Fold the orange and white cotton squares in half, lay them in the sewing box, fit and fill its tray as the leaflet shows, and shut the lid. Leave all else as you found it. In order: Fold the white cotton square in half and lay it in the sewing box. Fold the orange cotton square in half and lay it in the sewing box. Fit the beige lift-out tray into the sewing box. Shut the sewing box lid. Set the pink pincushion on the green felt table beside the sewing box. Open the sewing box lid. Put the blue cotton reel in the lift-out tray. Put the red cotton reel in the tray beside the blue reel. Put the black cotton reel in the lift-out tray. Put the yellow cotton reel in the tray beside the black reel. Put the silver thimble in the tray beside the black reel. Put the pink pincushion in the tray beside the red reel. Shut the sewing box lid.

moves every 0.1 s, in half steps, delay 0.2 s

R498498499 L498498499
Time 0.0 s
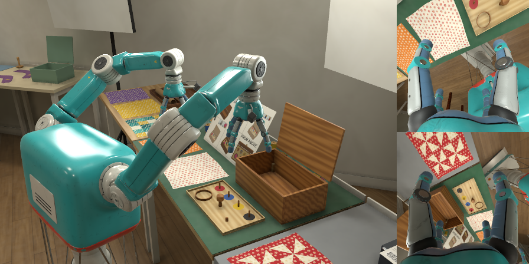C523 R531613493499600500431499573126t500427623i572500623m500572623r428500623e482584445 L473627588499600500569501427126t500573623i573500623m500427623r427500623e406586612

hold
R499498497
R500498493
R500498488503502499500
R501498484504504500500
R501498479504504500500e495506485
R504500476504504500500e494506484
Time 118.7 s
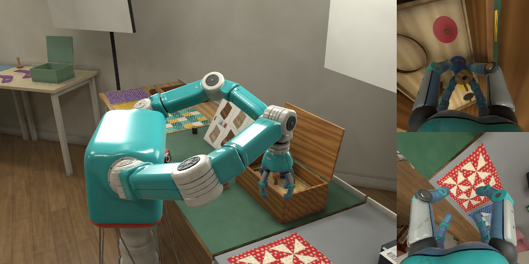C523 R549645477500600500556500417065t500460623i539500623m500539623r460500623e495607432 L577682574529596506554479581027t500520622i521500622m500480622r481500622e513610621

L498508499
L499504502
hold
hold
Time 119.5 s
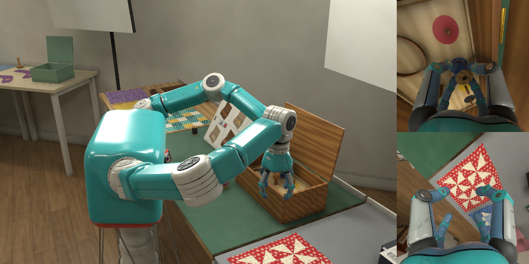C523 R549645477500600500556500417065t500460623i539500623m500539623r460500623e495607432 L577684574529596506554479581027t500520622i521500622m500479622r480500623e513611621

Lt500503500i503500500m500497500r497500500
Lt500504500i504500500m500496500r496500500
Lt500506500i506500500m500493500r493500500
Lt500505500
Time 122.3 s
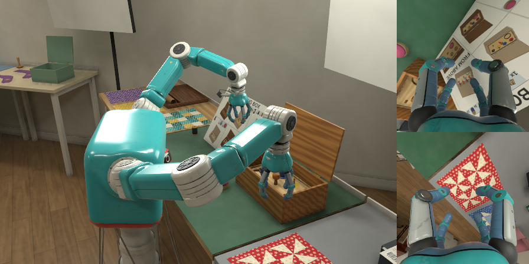C523 R549645477500600500556500417065t500460623i539500623m500539623r460500623e495607432 L539651635505599512463490592046t500529623i529500623m500470624r470500623e479587669

L471500603494460501500
L469502604494462501500
L465500601494462501500e450544548
L462494599494460501500
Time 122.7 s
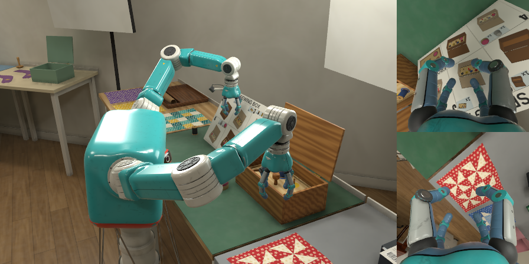C523 R549645477500600500556500417065t500460623i539500623m500539623r460500623e495607432 L532651658501600508437494578046t500529623i529500623m500470624r470500623e466592681

L457492599496460500500
L455494599494462498500
L455496599494462498500
L457498599496468500500
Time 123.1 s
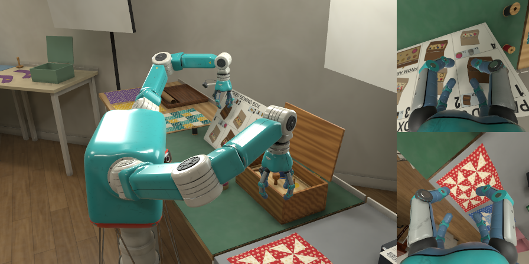C523 R549645477500600500556500417065t500460623i539500623m500539623r460500623e495607431 L523650680499600503417497556046t500529623i529500623m500470624r470500623e454601691

L457500599498474499500
L463508598498486499500
L467516598
L481530592
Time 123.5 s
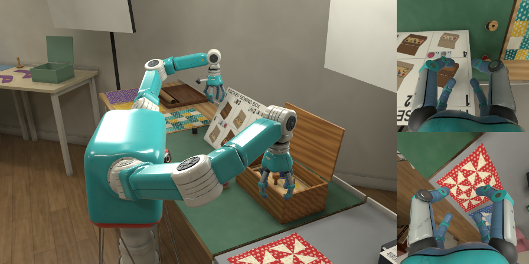C523 R549645477500600500556500417065t500460623i539500623m500539623r460500623e495607431 L514650701500600500407500537046t500529623i529500623m500470624r470500623e444610696

L493544584
L508560572
L521572564
L532580550e553504496
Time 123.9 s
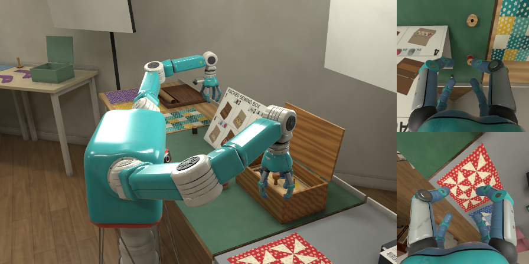C523 R549645477500600500556500417065t500460623i539500623m500539623r460500623e495607431 L511659721500600499407500536046t500529623i529500623m500470624r470500623e442613697

L535580537
L530572524
L523550512
L511524505
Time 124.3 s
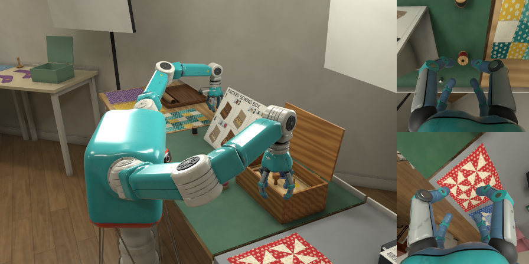C523 R549645477500600500556500417065t500460623i539500623m500539623r460500623e494607431 L518677731499600499407500536046t500529623i529500623m500470624r470500623e454614696

hold
hold
hold
L495516497
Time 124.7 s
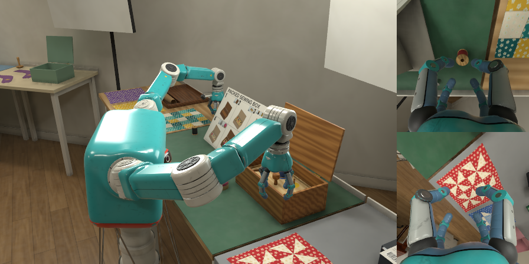C523 R549645477500600500556500417065t500460623i539500623m500539623r460500623e494607431 L520682732500600499407500536046t500529623i529500623m500470624r470500623e459615695

L492536495
L492548495
L494548494
L498544496
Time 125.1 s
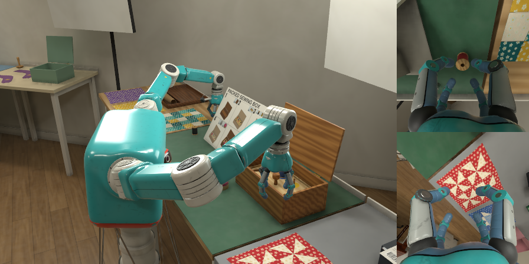C523 R549645477500600500556500417065t500460623i539500623m500539623r460500623e494607431 L519687731500600500407500536046t500529623i529500623m500470624r470500623e458616696

L498538499
L497520501
hold
hold
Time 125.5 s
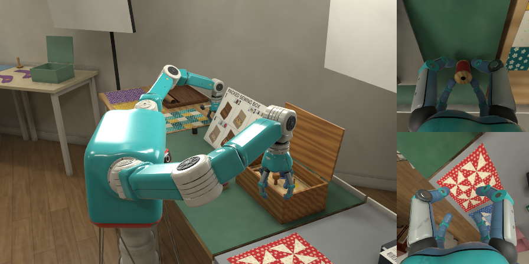C523 R549645477500600500556500417065t500460623i539500623m500539623r460500623e495607431 L519697730500600500407500536046t500529623i529500623m500470624r470500623e459619696

L500498500
L500498500t500495500i495500500m500505500r504500500
Lt500494500m500506500r505500500
Li494500500m500506500r505500500
Lt500494500i494500500m500506500r505500500
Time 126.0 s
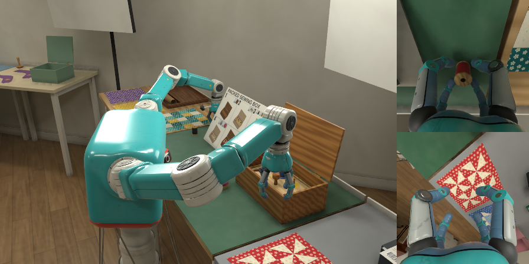C523 R549645477500600500556500417065t500460623i539500623m500539623r460500623e495607431 L519697730500600500407500536044t500528623i529500623m500471624r471500623e460619696

Lt500494500i494500500m500506500r505500500
Lt500494500i494500500m500506500r505500500
Lt500498500i494500500m500502500r505500500
Lt500500499i494500499m500501499r500500499
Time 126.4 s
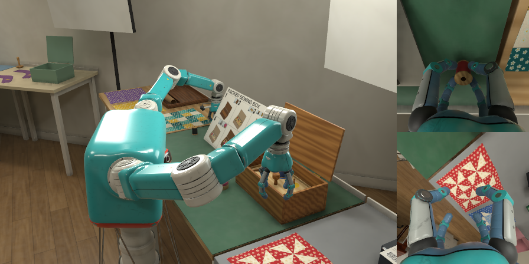C523 R549645477500600500556500417065t500460623i539500623m500539623r460500623e495607431 L519697730500600500407500536030t500521624i522500624m500478624r476500623e460619696

Lt500494497i494500497m500509496r507500497
Lt500489495i487500494m500516493r514500494
Lt500485494i483500491m500521490r520500491
Lm500520491
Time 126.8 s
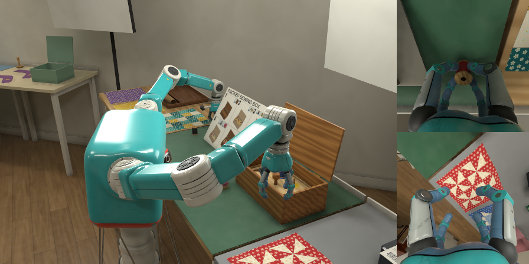C523 R549645477500600500556500417065t500460623i539500623m500539623r460500623e495607431 L519697730500600500407500536028t500520623i518500624m500479624r477500623e460619696

Lt500487494
hold
hold
L497470501500510500500
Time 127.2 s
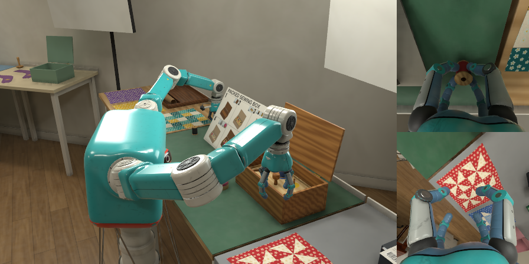C523 R549645477500600500556500417065t500460623i539500623m500539623r460500623e495607431 L519697730500600500407500536026t500519623i518500623m500479623r478500623e460619696

L496440500500522500500
L493414496500538500500
L491396492500552500500
L489388488502558501500t500486493i483500491m499520490r520500490
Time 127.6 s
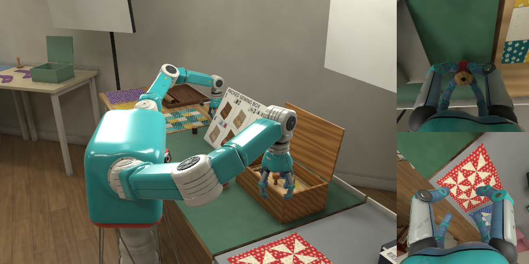C523 R549645477500600500556500417065t500460623i539500623m500539623r460500623e495607431 L518689730500600499412500547026t500519623i518500623m500479623r478500623e458617696

L486392481503558499500t500485493i482500490m499522489r522500490
L483398467500558500500m499522489
L482404455500558500500m499522489
L487422439500554500500m499522489
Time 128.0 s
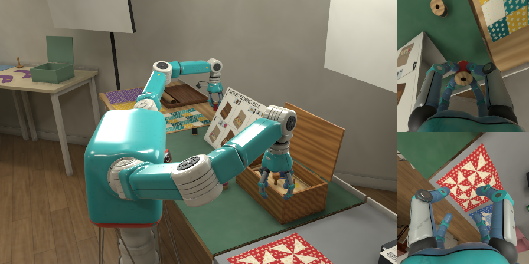C523 R549645477500600500556500417065t500460623i539500623m500539623r460500623e495607431 L516665727500600500440500580026t500519623i517500623m500480623r478500623e451614696

L492442424500552500500m499522489
L504462410500554500500m499522489
L516476398500556500500m498522489
L525486395500558500500m498522489r522500489
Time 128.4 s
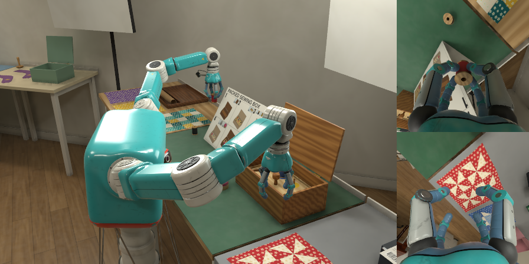C523 R549645477500600500556500417065t500460623i539500623m500539623r460500623e495607431 L514650712500600500477500597026t500519623i517500623m500480623r478500623e445612696

L533494397500558500500m498522489e528480490
L539500396500554500500m498522489e539474485
L541500396498544499500m498522489
L543504397497526501500m498522489
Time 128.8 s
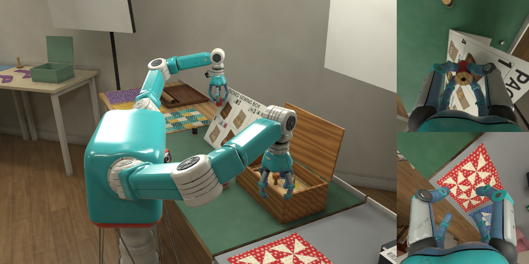C523 R549645477500600500556500417065t500460623i539500623m500539623r460500623e495607431 L521648690500600500520500598026t500519623i517500623m500480623r478500623e448610695

L544506400m498521489
L544506400m498521489
L544506400m498521489
L542506398m498521489e563472458
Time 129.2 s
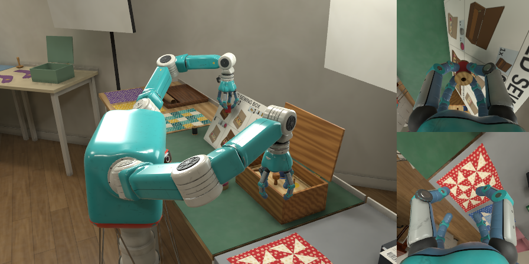C523 R549645477500600500556500417065t500460623i539500623m500539623r460500623e495607432 L531650667500600500536500593026t500519623i517500623m500480623r478500623e460604690

L540504397m497521490
L537500395m497521490
L536500397m497521490
L534500396m497521490
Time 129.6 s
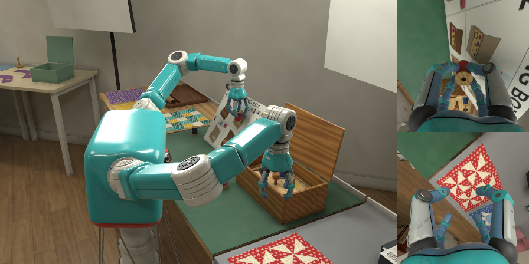C523 R549645477500600500556500417065t500460623i539500623m500539623r460500623e494607431 L540652645500600500536500593026t500519623i517500623m500480623r478500623e474599681

L534500396m497521490
L536504397m497521490
L539512399m497521490e558496421
L546522406t499485493m497521490
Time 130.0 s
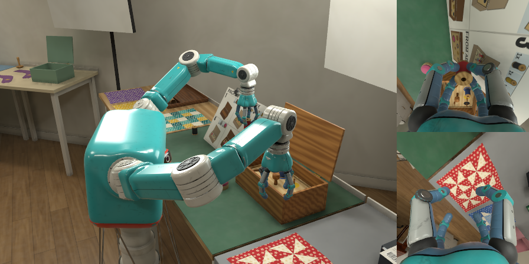C523 R549645477500600500556500417065t500460623i539500623m500539623r460500623e494607431 L548652622500600500536500593026t500519623i517500623m500480623r478500623e488596668

L552530412t499485493m497521490
L558542421t499485493m497521490
L559548431t499485493m497521490
L551546447t499485493i483500491m497521490
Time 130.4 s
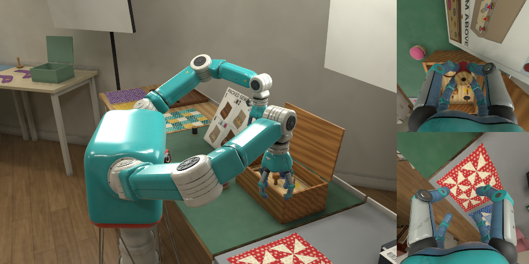C523 R549645477500600500556500417065t500460623i539500623m500539623r460500623e495607431 L559659602500600500536500593026t500519623i517500623m500480623r478500623e501598650

L537540465t499485493m496521490
L518540483t499485493m496521490
L504542493t499485493m496521490
L498528499t499485493m496521490
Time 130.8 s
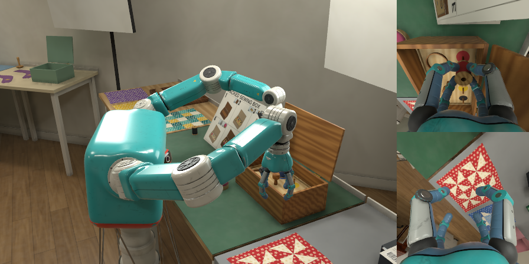C523 R549645477500600500556500417065t500460623i539500623m500539623r460500623e495607431 L569669591500600500536500593026t500519623i517500623m500480623r478500623e510606635

Lm496521489
Lm496521489
Lm496521489
Lt499485493m496521490
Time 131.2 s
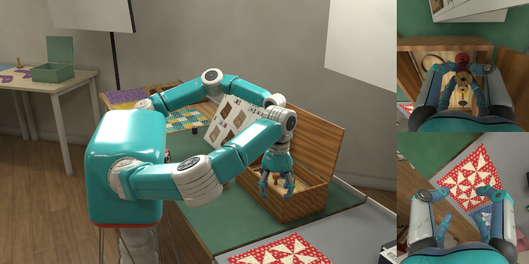C523 R549645477500600500556500417065t500460623i539500623m500539623r460500623e495607431 L569674591500600500536500593026t500519623i517500623m500480623r478500623e512610635

L498500499t499485493m496521490
L497506498t499485493m496521490
L497508498t499485493m496521490
L497508498t499485493m496521490
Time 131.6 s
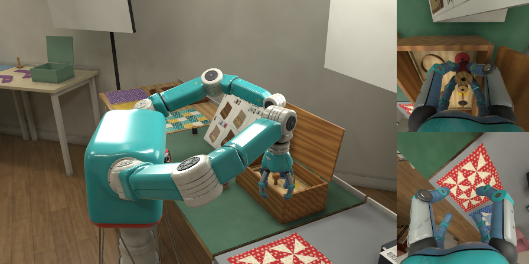C523 R549645477500600500556500417065t500460623i539500623m500539623r460500623e495607431 L569675591501600500536500593026t500519623i517500623m500480623r478500623e512610635

L497508498t499485493m496521490
L497508498t499485493i484500492m496521490
L497508501t499485493m496521490
L497508501t499485493m496521490
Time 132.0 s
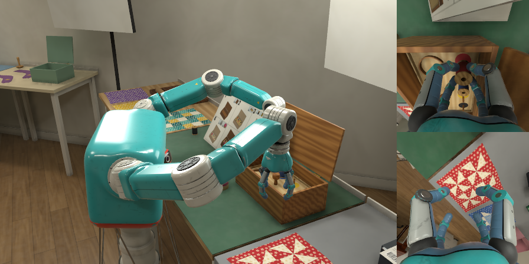C523 R549645477500600500556500417065t500460623i539500623m500539623r460500623e495607431 L569677591500600500536500593026t500519623i517500623m500480623r478500623e512611635

L497508501t499485493m496521490
L498508499t499485493m496521490r523500488
L498508499t499485493m496521490
L499508502t499485493m496521490
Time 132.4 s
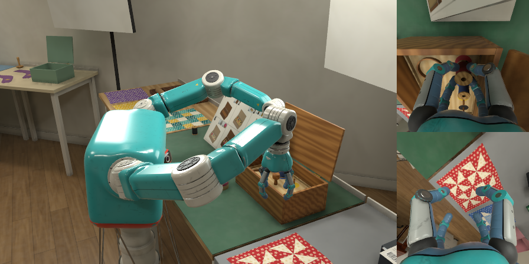C523 R549645477500600500556500417065t500460623i539500623m500539623r460500623e495607431 L569679591501600500536500593026t500519623i517500623m500480623r478500623e513612635

L499508502t499485493m496521490r522500489
L498508499t499485493m495521490
L498508499t499485493m495521490
L497508501t499485492m495521490
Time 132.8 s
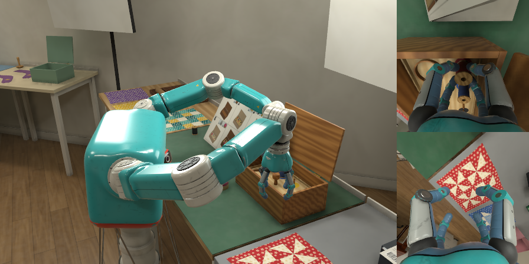C523 R549645477500600500556500417065t500460623i539500623m500539623r460500623e495607431 L569682591500600500536500593026t500519623i518500623m500480623r478500623e513613635

L499508502t499485492m495521490
L499506502t499485492m495521490
Lt499486493m495521490
L499498502t499486493m495521490r522500488
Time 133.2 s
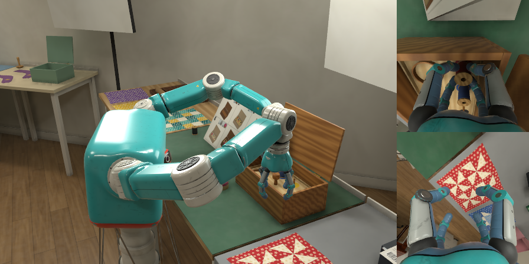C523 R549644477500600500556500417065t500460623i539500623m500539623r460500623e495607431 L569684590501600499536500593025t500518623i517500623m500479623r478500623e513614635

Lt499486493m495521490
Lt499485493m495521490
Lt499485493m495521490
Lt499486493m495521490
